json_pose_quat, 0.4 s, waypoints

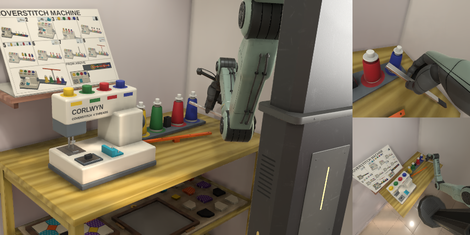R 663 -292 106, 19 15 -97, 70 -71 3, 10, tips 20 41 148, 31 70 150, 9 70 151, -13 52 67. Base. Camera -704 752 615, 80 -51 -31, -52 -85 6
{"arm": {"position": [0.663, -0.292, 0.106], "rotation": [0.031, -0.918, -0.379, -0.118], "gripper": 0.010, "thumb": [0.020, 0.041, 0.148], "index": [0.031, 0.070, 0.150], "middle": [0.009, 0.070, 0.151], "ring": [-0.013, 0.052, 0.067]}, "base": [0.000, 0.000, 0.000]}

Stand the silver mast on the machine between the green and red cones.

{"arm": {"position": [0.676, -0.251, 0.173], "rotation": [0.089, -0.904, -0.281, -0.309], "gripper": 0.000, "thumb": [0.023, 0.069, 0.137], "index": [0.028, 0.056, 0.144], "middle": [0.007, 0.055, 0.143]}}
